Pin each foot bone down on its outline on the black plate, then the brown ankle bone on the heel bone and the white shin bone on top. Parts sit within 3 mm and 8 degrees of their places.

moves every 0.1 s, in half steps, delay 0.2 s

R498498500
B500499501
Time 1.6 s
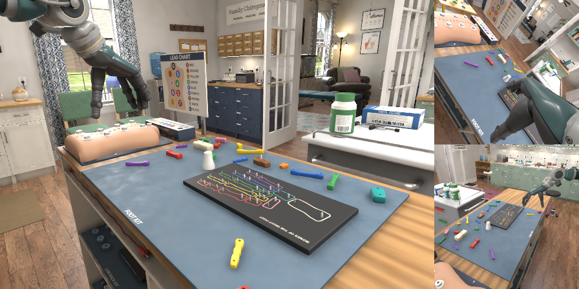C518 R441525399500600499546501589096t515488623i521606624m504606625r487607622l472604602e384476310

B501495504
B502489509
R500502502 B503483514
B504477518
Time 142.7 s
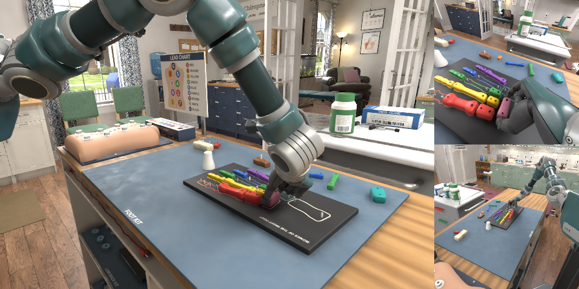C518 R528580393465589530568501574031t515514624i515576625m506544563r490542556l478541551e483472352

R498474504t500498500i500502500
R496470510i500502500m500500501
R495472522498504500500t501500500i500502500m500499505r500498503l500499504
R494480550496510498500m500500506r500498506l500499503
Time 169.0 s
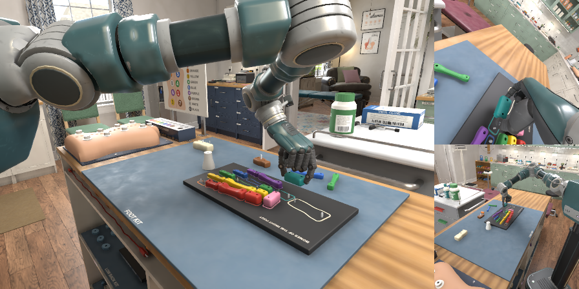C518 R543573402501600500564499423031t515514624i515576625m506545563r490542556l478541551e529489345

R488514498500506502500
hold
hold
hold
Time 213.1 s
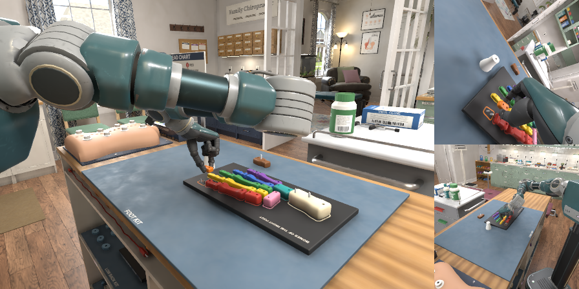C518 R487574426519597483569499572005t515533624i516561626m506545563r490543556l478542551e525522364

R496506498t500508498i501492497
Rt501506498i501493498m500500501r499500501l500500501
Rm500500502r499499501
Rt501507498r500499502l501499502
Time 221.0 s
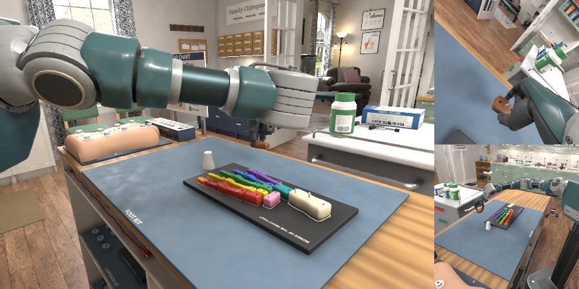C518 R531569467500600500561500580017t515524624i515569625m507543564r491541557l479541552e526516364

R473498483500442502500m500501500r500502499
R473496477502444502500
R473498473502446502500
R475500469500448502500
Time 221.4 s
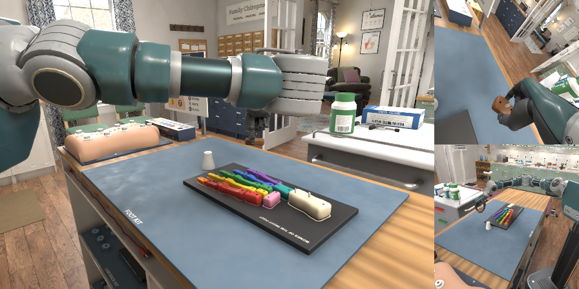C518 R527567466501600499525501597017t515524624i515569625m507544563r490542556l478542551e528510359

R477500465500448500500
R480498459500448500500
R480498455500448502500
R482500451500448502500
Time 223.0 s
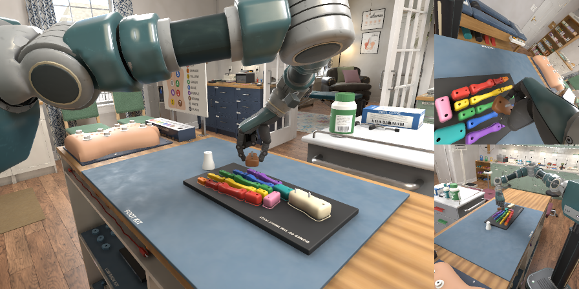C518 R521566418500600500400500508018t515524624i515569625m507545563r490543556l478542551e528488346

R555500418498436498500
R561500422498436498500
R563500426496438498500
R558500440496446498500
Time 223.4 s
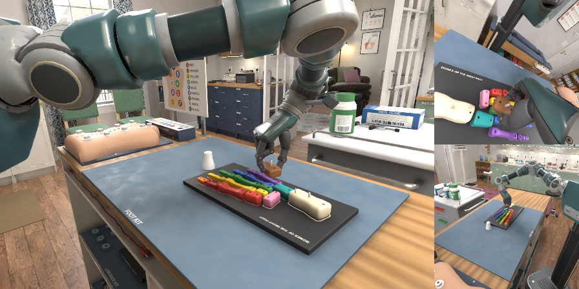C518 R530566403499600500406499467018t515524624i515569625m507545563r490543556l478542551e528485345

R548500456498458498500
R529504473498476498500
R513506486498490498500
R502508496
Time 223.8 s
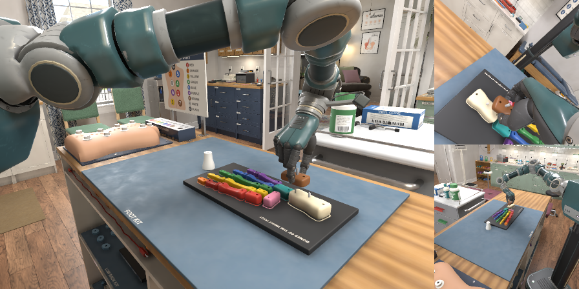C518 R543567389499600500430499429018t515524624i515569625m507545563r490543556l478542551e527483344

R498508498
hold
hold
hold
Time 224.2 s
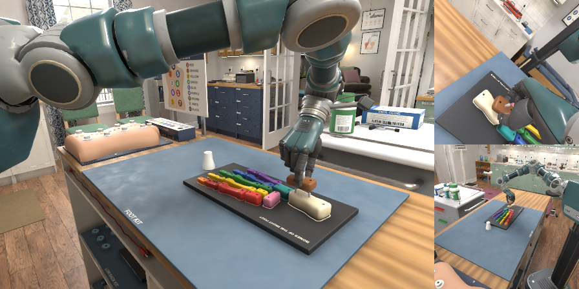C518 R545568387500600499433499426018t515524624i515569625m507545563r490543556l478542551e528483344

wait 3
R498500498
R498500498498502502500t500513497
R498502498
R496502498
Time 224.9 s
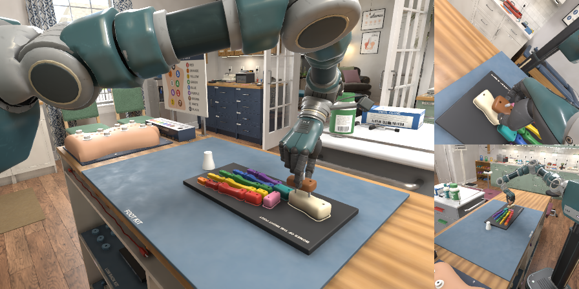C518 R545569387500600499433499426018t515524624i515569625m507545563r490543556l478542551e528484344

R496504498500500500500
R498506498
R498508498
R498508498
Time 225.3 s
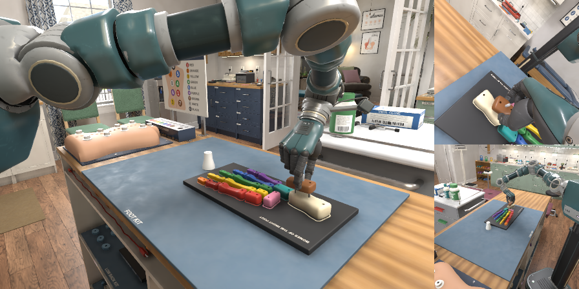C518 R545569387499600498432498426018t514525624i515569625m507545563r490543556l478542551e528485345

R498510498
R498510498
R498506498
hold
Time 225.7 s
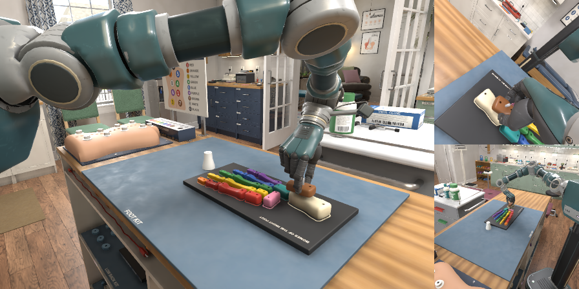C518 R545572387499600498432498426018t514524624i515569625m507545563r490543556l478542551e528486345

hold
R496500500t501510498i502490498
Rt500503499i500497499
Rt500499500i500501500
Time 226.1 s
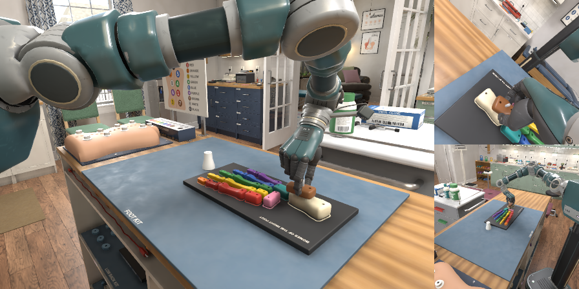C518 R545573387499600498432498426018t514524624i515569625m507545563r490543556l478542551e528486345

R498496498t500499500i500501500
R498486498t500498500i500502500
R494476502t500498500i500502500
R481472515500504500500t500494500i500505500m500499502r500499501l500499501
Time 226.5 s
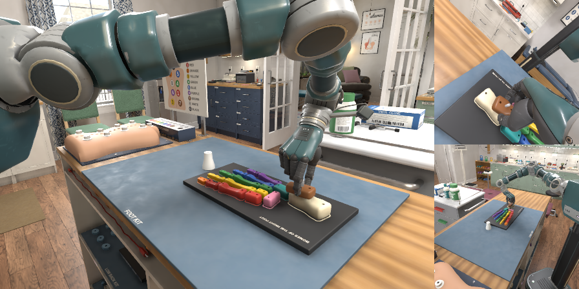C518 R545573387499600498432498426020t514523624i515571625m507545563r490543556l478542551e528486345

R465472533500510500500i500505500m500499505r500499502l500500503
R444482558500516500500m500498507r500498506l500499503
R427494577500522500500t501498500m500499507r500499504l501497504
R421500589500524500500m500500506r500499507l501498505
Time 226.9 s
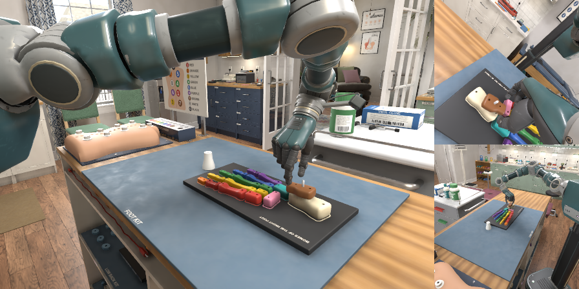C518 R540567392499600498429498430028t514517624i515576625m507544566r490542557l478541553e528486345

R421500591500524498500l500500503
R421498591500524498500m500500502l500501503
R421498589500524500500r500500502l500500502
R421498591502524500500m500500501
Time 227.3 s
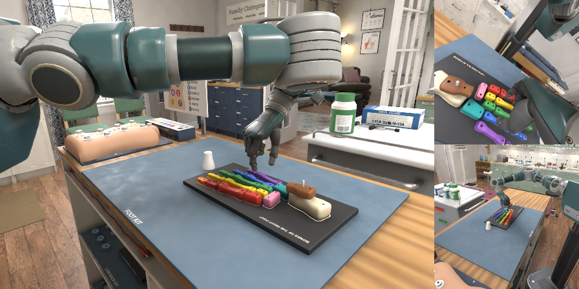C518 R524567412500600498417499444029t515516624i515577625m507544573r490541565l478539558e529499352

R423498591502524498500
R425498591502526498500
R424498593502526498500e467546575
R424498593502524500500
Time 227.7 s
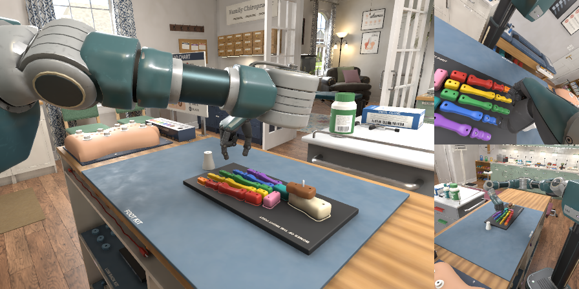C518 R507567433500600498408499460029t515516624i515577625m507543574r490541566l478539560e526517365

R427498591502524500500
R439500576502520498500
R456500556502516498500
R475502531
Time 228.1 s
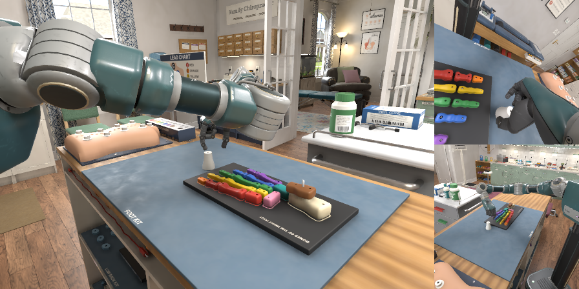C518 R492567454500600498403499477029t515516624i515577625m507544574r490541566l478539560e518526382

R490506510
R496508500
R498508498
hold
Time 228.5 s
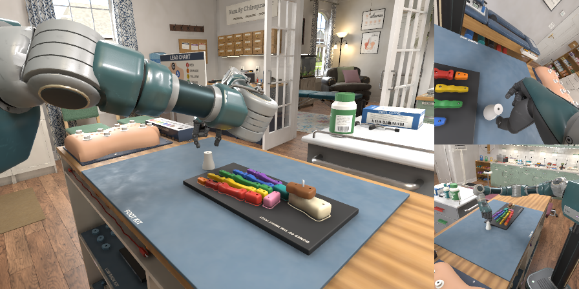C518 R487568460500600499402500482029t515516624i515577625m507544574r490541566l478539560e513528389

R498500498
hold
hold
R498498498500502500500
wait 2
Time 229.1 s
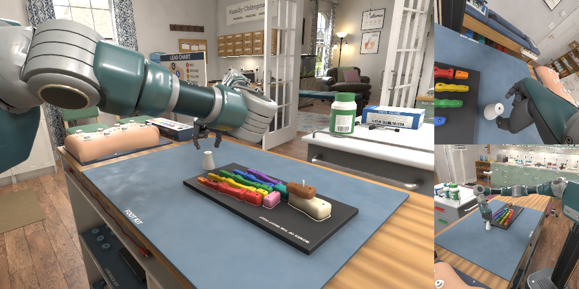C518 R487569460500600499402500482029t515516624i515577625m507544574r490541566l478539560e513528389

R498510496t500503500i500497500
R498524496t500505500i500495500
R498532496t500505500i500495500
R498532498502500500500t500505500i500495500
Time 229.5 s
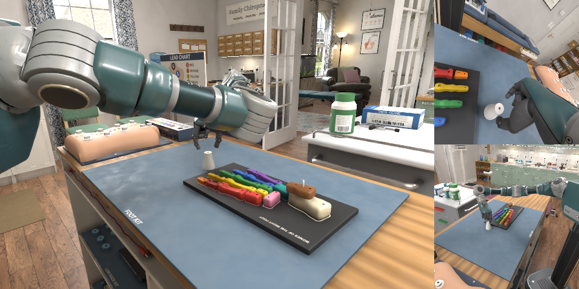C518 R487570460500600499401500483028t515517624i515577625m507544574r490541566l478539560e513529389

R498524498t500504500i500495500
R498514498t500504500i500495500
Rt500504500i500495500
R498500498t500504500i500495500
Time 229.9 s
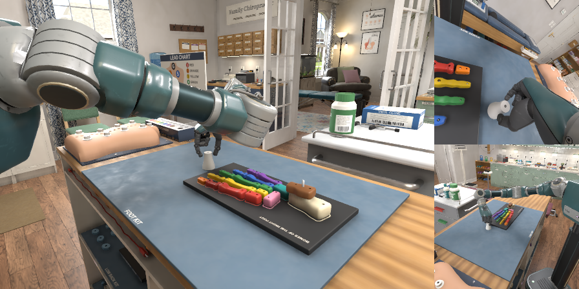C518 R487577460500600500401500483019t515523624i515570625m507544574r490541566l478539560e513531388

Rt500505500i500495500
Rt500502499i500498499
Rt500507498i501493498m500500498r500500498l501500499
Rt501512497i502489497m500500497r500500497l501500497
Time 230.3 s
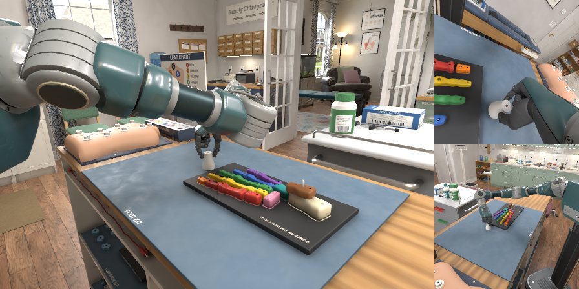C518 R488577460500600500401500483014t515526625i515566626m507544574r490541566l478539560e513531388

Rt501513497i502488497m500500497
Rt501513497i502488497m500500497r500500497l501500497
R498496496i501487497m500500497r500500497l501500498
R500484494m500500497l501500498
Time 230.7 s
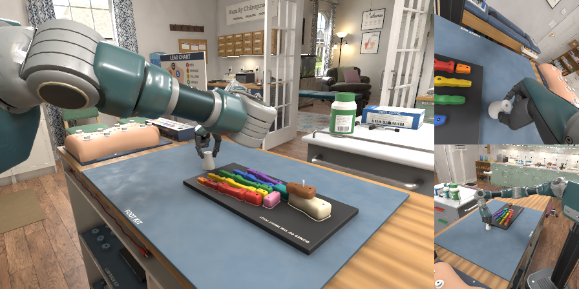C518 R488577460500600500401500483012t515527624i516565625m507544571r490540563l479539557e513531388

R506468488m500500497r500500497l500500498
R521450469
R538436445i502488496m500500497r500500497l500500498
R557430424e549448434
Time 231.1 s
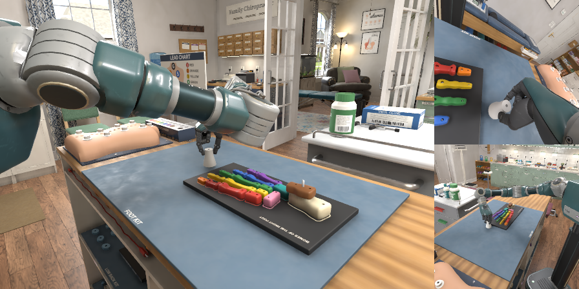C518 R489573459500600500401500483012t515527624i515565626m507544568r490540560l479539554e514530387

R567430410m500500497r500501498l500501498
R572436407
R570446407498498500500
R570466407m500501498r499501499l500501499
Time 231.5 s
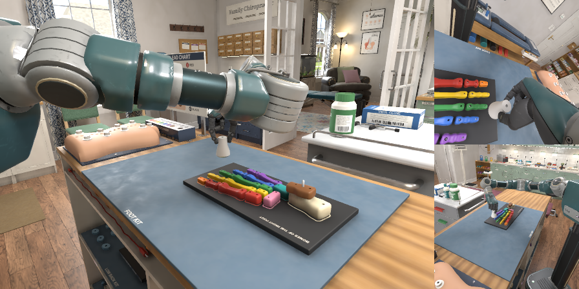C518 R502558442501600501401501483012t515527624i515565625m507544565r491541558l479540552e523520372

R572484407
R571494409
R571498409r500501499l500501500
R571498409
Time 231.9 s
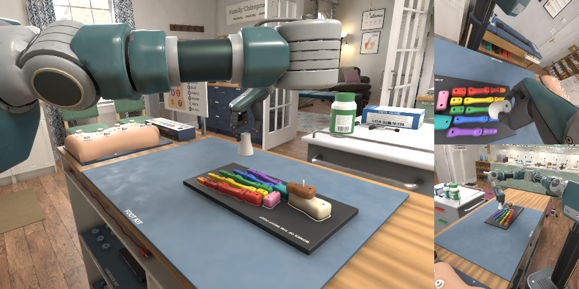C518 R518552422501600500402501482013t515527624i515565625m507545562r490542557l478541551e529500353

R571498409
R571500409
R567500412500500500500
R555498428
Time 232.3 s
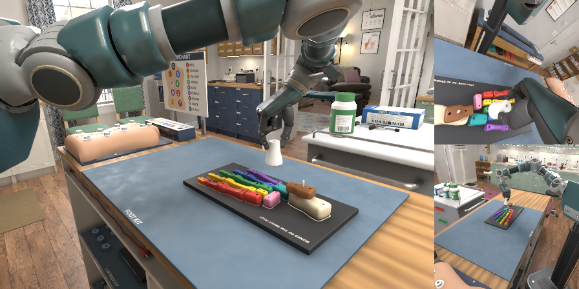C518 R531552405501600500402501482013t515527624i515565625m507545562r490542556l478542551e527480341

R538500447
R519504471
R506506490
R500508498
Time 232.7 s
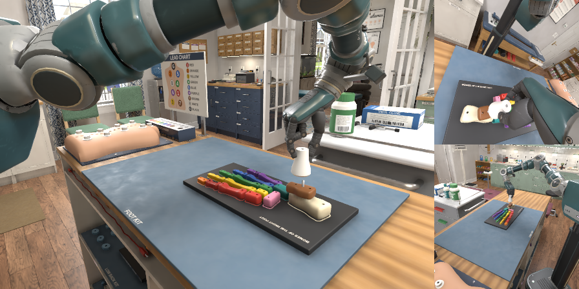C518 R544552388500600500402500482013t515527624i515565625m507545562r490542556l478542551e524474335

R498508500
hold
hold
hold
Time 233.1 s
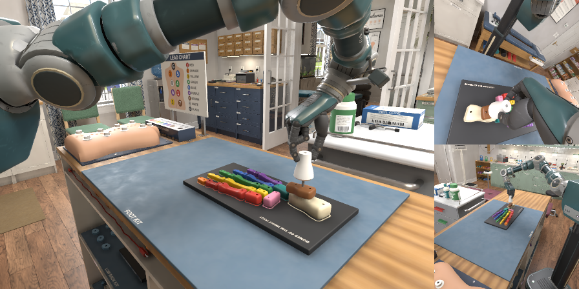C518 R545554387501600499402500482013t515527624i515565625m507545562r490542556l478542551e524475335

hold
hold
R496500500
hold
R496498500
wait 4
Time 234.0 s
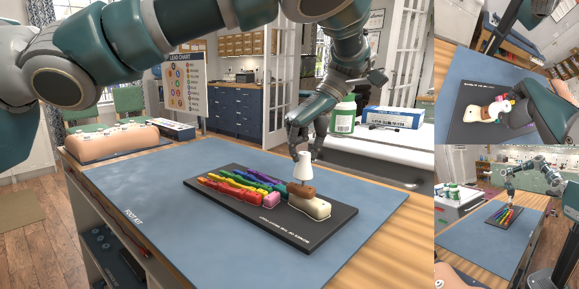C518 R545554388501600499402500482013t515527624i515565625m507545562r490542556l478542551e524475335

hold
R498500498
R498500496500502500500
R498502496
hold
R498504498
R498506500
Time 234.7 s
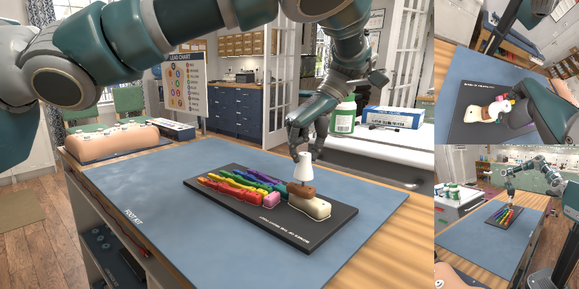C518 R545554387501600499402500483013t515527624i515565625m507545562r490542556l478542551e524475335

R498508500
R498508498
R498508498
R496508500
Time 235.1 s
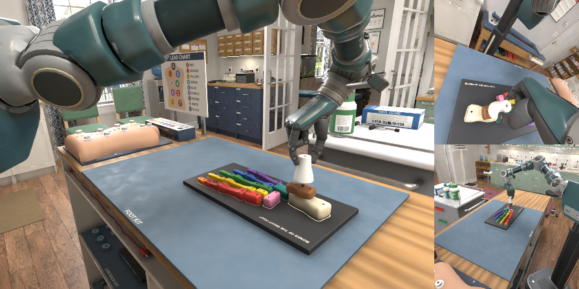C518 R545556387500600499402500483013t515527624i515565625m507545562r490542556l478542551e525476335

R496508500
R498510500t503513497r500501500
hold
R498502498
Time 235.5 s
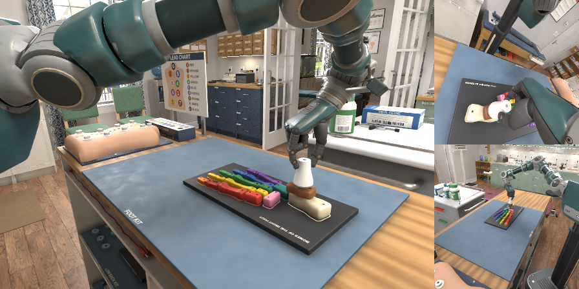C518 R545558387500600499402500483013t515527624i515565625m507545562r490542556l478542551e525476335

hold
hold
Rt500513497
R496500500t500507499i501494499
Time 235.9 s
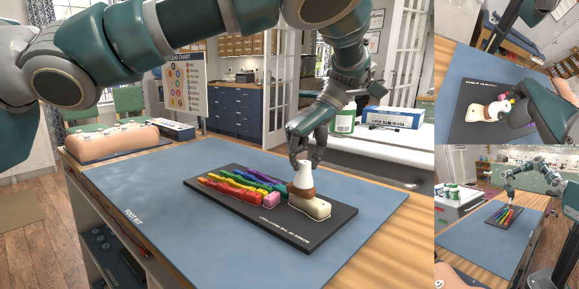C518 R545559387501600499402500483013t517527624i515565625m507545562r490543556l478542551e525477336

Rt501500500i500499500
Rt501499500i500501500
Rt501498500i500501500
R498490498t500498500i500502500
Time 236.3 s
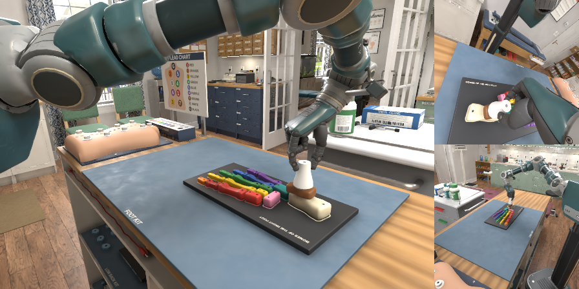C518 R545559387501600499402500483015t516526625i515566626m507545562r490543556l478542551e525477336

R498476498t500498500i500503500
R498458498t499493500i500509500m500499504r500498503l501498502
R496442498t499492500i500509500m500499506r500499503l501498503
R490434496i500507500r500498507l501498506
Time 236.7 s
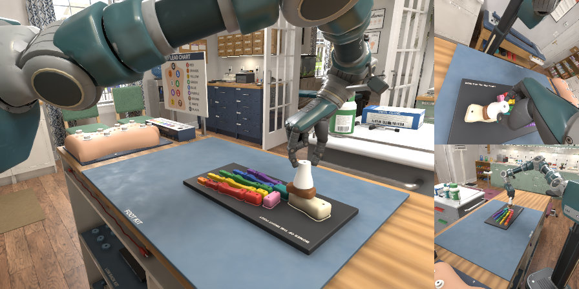C518 R545556387501600499402500483018t517523625i515568626m507545562r490543556l478542551e525476335

R478430491m499500506l500499505
R463434483m499500506r500500504l500499503e481464475
R445442476r500500502l500500502e473456465
R433454471500500502500m500500503r500500502l500500502e471460461
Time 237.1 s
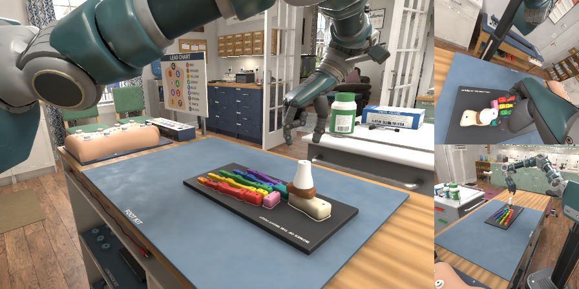C518 R542542386501600500402501483029t515516625i515577626m506544570r490541563l479539557e522471331

R431466469e472466459
R441478474e475476467
R457488482r500499501
R474496491
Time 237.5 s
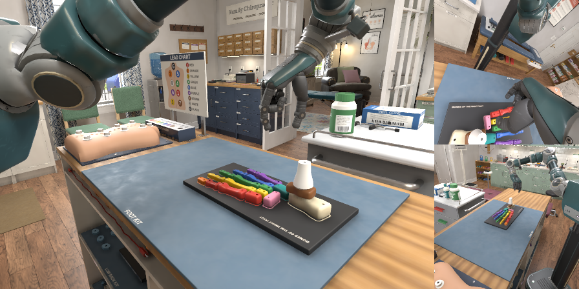C518 R528532380501600500402501482030t516516625i515577626m506544574r490541565l478539559e515461322

R488498498
hold
hold
hold
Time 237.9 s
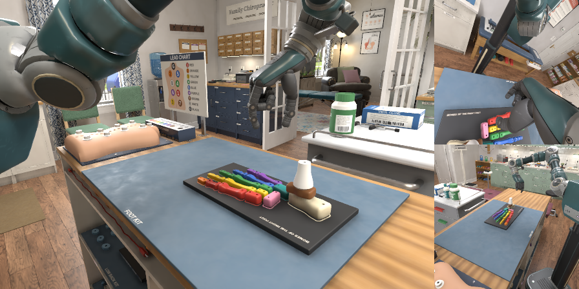C518 R524531379500600500402500482030t515516625i515577626m506544574r490540566l478539559e512459318

hold
hold
hold
hold
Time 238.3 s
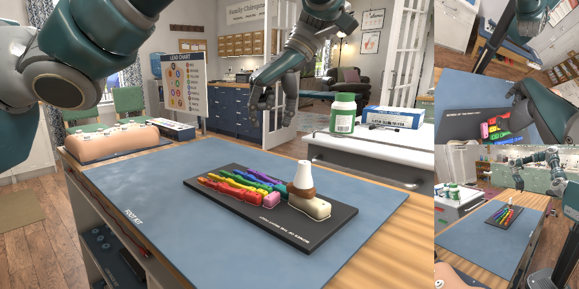C518 R524531379500600499402500482030t515516625i515577626m506544574r490540566l478539559e512459318

hold
hold
hold
hold
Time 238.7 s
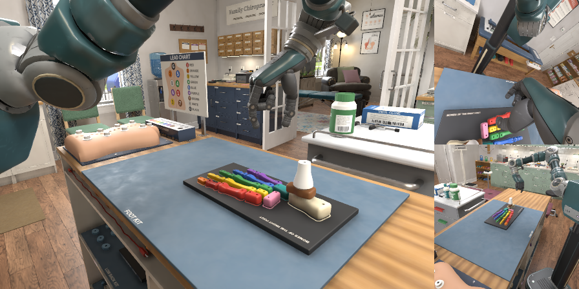C518 R524531379500600499402500482030t515516625i515577626m506544574r490540566l478539559e512459318

done
